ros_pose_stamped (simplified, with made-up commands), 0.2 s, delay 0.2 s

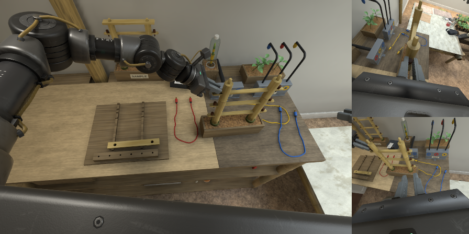R 421 -452 398, 69 38 -62, 48 -88 0, 17. L 557 -112 328, 15 -80 -58, -98 -18 -1, 12. Base. Head 5 57. Camera 118 5 796, 54 4 -84, 8 -100 0
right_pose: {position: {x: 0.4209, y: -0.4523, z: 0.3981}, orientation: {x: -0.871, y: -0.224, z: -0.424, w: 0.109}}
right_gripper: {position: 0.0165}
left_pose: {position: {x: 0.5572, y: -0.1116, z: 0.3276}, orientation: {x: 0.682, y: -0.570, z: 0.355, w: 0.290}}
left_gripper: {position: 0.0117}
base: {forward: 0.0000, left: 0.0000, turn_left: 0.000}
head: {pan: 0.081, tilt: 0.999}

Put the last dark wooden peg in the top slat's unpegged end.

right_pose: {position: {x: 0.4218, y: -0.4523, z: 0.3977}, orientation: {x: -0.871, y: -0.224, z: -0.424, w: 0.109}}
left_pose: {position: {x: 0.5574, y: -0.1118, z: 0.3112}, orientation: {x: 0.683, y: -0.571, z: 0.351, w: 0.289}}
left_gripper: {position: 0.0000}
